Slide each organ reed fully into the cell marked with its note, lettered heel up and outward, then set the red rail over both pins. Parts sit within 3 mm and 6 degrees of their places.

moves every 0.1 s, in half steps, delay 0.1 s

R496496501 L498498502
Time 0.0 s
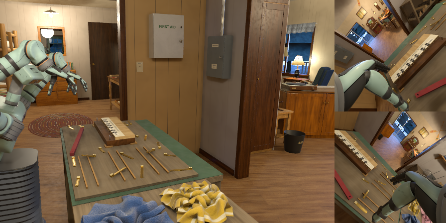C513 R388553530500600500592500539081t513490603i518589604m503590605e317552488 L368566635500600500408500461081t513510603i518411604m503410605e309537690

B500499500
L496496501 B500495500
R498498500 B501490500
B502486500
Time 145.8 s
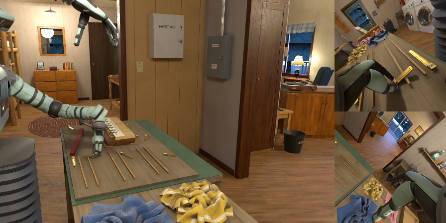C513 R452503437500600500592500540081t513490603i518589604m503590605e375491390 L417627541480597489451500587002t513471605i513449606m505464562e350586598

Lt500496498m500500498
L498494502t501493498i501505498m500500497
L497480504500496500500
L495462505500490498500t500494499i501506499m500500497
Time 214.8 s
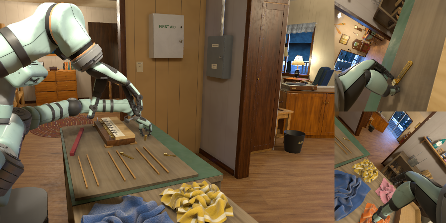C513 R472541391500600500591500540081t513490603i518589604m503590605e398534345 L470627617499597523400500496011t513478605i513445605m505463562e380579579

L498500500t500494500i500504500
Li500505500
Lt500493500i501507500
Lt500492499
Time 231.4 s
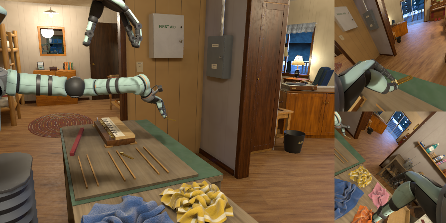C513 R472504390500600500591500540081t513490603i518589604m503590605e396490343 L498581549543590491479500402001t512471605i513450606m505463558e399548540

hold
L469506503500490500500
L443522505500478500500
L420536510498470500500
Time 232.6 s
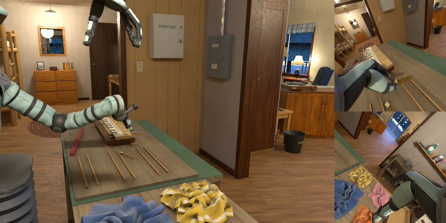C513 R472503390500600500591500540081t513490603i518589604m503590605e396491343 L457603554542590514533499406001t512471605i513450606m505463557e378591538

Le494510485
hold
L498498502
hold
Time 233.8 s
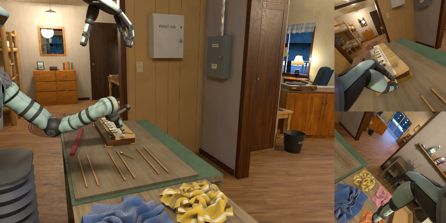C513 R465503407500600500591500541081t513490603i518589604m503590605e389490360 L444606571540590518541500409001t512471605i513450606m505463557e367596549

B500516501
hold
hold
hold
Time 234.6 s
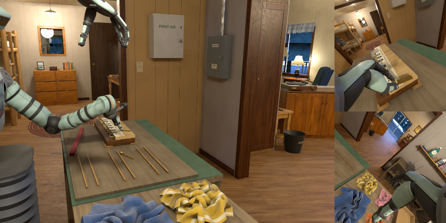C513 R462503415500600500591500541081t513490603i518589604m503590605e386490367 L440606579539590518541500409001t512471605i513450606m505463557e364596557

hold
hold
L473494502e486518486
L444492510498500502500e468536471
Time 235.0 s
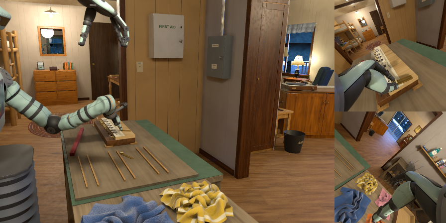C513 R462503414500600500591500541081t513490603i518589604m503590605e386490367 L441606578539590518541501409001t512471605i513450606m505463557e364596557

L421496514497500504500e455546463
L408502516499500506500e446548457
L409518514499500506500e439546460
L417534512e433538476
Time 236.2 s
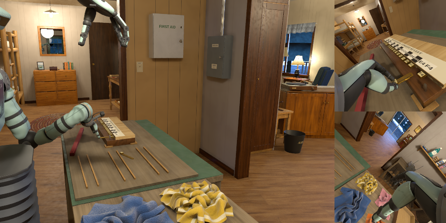C513 R462503415500600500591500541081t513490603i518589604m503590605e386490367 L410618583535592516540500408001t512471605i513450606m505463557e338613547

hold
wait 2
L500498502
hold
hold
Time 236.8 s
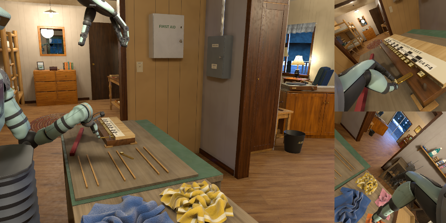C513 R462503414500600500591500541081t513490603i518589604m503590605e386490367 L411618583535592516540500408001t513471605i513450606m505463557e339612547

hold
L501496504500496500500
L507496507500494500500
L513498510500494500500
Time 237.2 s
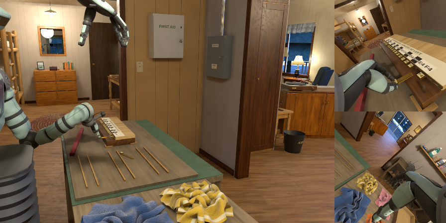C513 R462503414500600500591500541081t513490603i518589604m503590605e386490367 L411618583535592516542500409001t513471605i513450606m505463557e339612547

L517496511
L519496511
L515498510e514490514
L507496505e508494511
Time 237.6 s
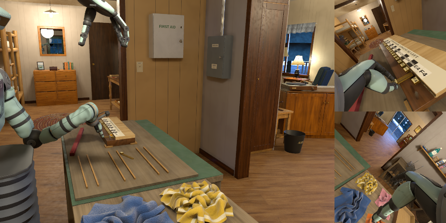C513 R462503414500600500591500541081t513490603i518589604m503590605e386490367 L416618585534592517544500410001t513471605i513450606m505463557e343611548

Le503498505
L498498502
hold
L500498502
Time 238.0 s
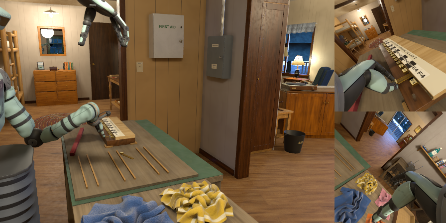C513 R462503414500600500591500541081t513490603i518589604m503590605e386490367 L416618586535592517544500410001t512471605i513450606m505463557e344610549

L511498506
L521498511
L521498511
L517498509
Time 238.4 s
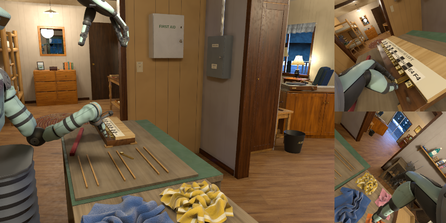C513 R462503414500600500591500541081t513490603i518589604m503590605e386490367 L420618587534592517544500410001t512471605i513450606m505463557e347608551

hold
L500498502
hold
hold
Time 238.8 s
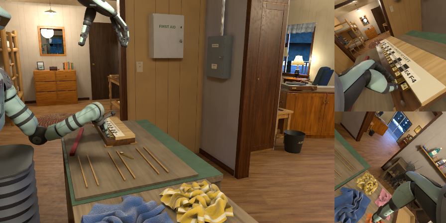C513 R462503414500600500591500541081t513490603i518589604m503590605e386490367 L421618588535592517544500410001t512471605i513450606m505463557e348608551

Lt501495499i501505499
L500498502t500498500i500502500
Lt500501500i500499500
Lt500501500
L498498502t500502500i500498500
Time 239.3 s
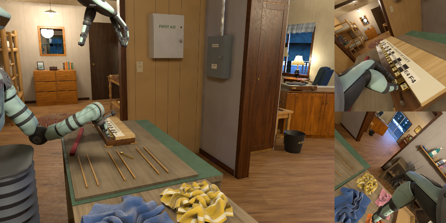C513 R462503414500600500591500541081t513490603i518589604m503590605e386490367 L422618588535592517544500410003t512472605i513449606m505463557e348608551

Lt500503500i499497500
L490496498t500506499i499494499m500500501
L480496497t501509499i500494499m500500502
L476496500t501506499
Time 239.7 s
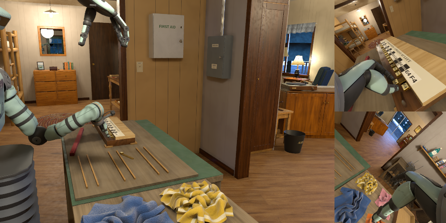C513 R462503415500600500591500541081t513490603i518589604m503590605e386490367 L421618588535592517544500410008t512475605i513446606m505463558e348608551

L476496509t500503500m500500502e485504508
L485498516m500500502e492498515
L497498520e500494516
L511498518t500499500m500500502e512490516
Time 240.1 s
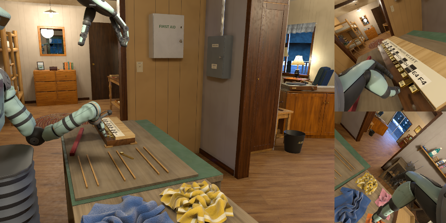C513 R462503414500600500591500541081t513490603i518589604m503590605e386490367 L417618590535592517544500410014t512480605i513442605m505463561e345609553

L518498515e518488515
L517498509e515490510
L509498505m500500501
hold
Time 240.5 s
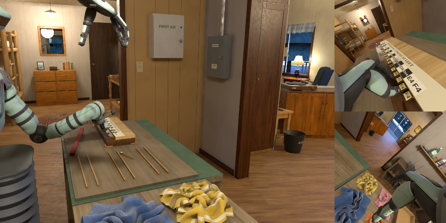C513 R462503415500600500591500541081t513490603i518589604m503590605e386490367 L421618593534592517544500410014t513479604i513442605m505463562e347607555

L498494500
L496488497498502500500
L499478492498506502500
L509462479499520506500
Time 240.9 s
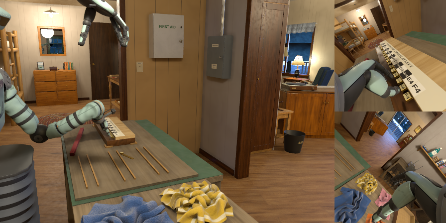C513 R462503415500600500591500541081t513490603i518589604m503590605e386490367 L421617592535592516543500410014t512479604i513442605m505464562e348607555

L523450469496534512500
L535454457496546516500e531480509
L547462446497558518500e530476517
L552476441499562520500e529474523
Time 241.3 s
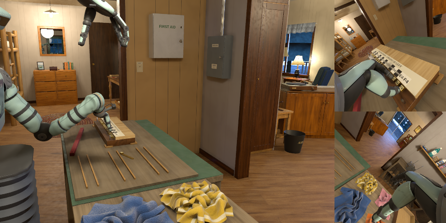C513 R462503414500600500591500541081t513490603i518589604m503590605e386490367 L427608584528596505515501401014t512479604i513442605m505464562e353604555

L552488441499564520500
L552500441501564520500
L550512441505562519500
L548532441505560517500
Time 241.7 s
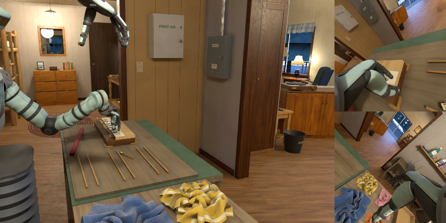C513 R462503415500600500591500541081t513490603i518589604m503590605e386490367 L440607569510599497462501407014t512479604i513442605m505464562e360597561

L543550446506554515500e514470530
L535556459506544511500
L525552471505532507500
L511530483502518502500
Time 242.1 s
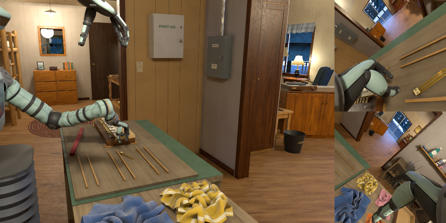C513 R462503414500600500591500541081t513490603i518589604m503590605e386490367 L447618560500600500436500423014t512479604i513442605m505464562e363592564

hold
hold
L498498502
L498500498
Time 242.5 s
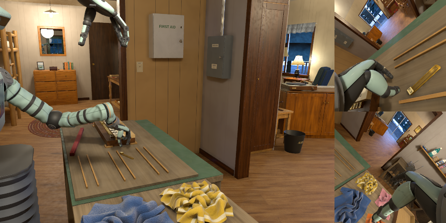C513 R462503414500600500591500541081t513490603i518589604m503590605e386490367 L448620558500600500432500427014t512479604i513442605m505464562e363592565

L496508483
L497516469
L496518473
L496518483
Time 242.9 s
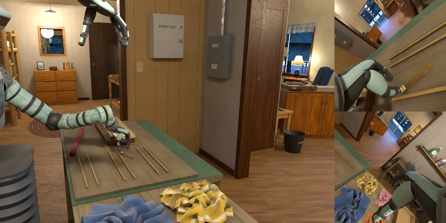C513 R462503414500600500591500541081t513490603i518589604m503590605e386490367 L448623554500600500432500427014t512479604i513442605m505464562e363593563

L497514493
L498508500
hold
L499500504
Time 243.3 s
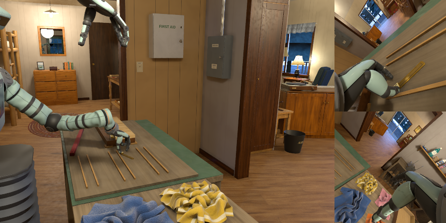C513 R462503414500600500591500541081t513490603i518589604m503590605e386490367 L448626552500600500432500427014t512479604i513442605m505464562e363594561

L505500509
L508500513
L510500516
L508500515t501496500
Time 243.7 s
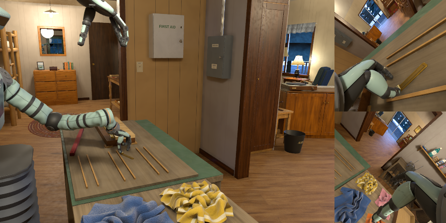C513 R462503414500600500591500541081t513490603i518589604m503590605e386490367 L450626554500600500432500427017t512483605i513442605m505464562e364593562

L505490519
L503480523t502494499
L502472529t501496499
L499470530t500499500e501484522
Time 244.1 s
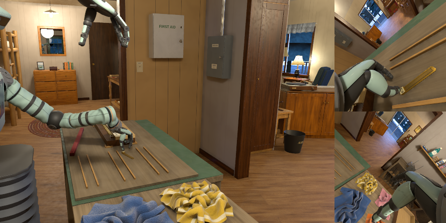C513 R462503415500600500591500541081t513490603i518589604m503590605e386490367 L451623558499600500432500427013t513478604i513442605m505464562e365592563

L497480520t500501500
L497492508t499502500
hold
hold
L493502483498506500500t500499500
